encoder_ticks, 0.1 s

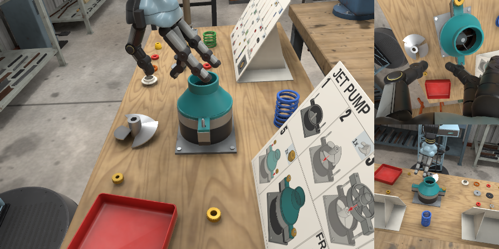R joints 6 32 -1 95 0 54 19, 747 -83 217, -1 0 -100, 90 -43 -1, 41, tips 0 -33 175, 30 123 159, 0 31 178, -30 119 162. Torso joints 472. Base. Camera 775 -712 536, 2 78 -62, 99 -10 -9
2121,2407,2041,3129,2050,2660,2259,41,0,-33,175,30,123,159,0,31,178,-30,119,162,472,0,0,2048

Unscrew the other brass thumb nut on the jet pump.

2075,2443,2030,3056,2058,2697,2348,41,0,-33,175,30,126,156,0,32,178,-30,124,157,472,0,0,2048
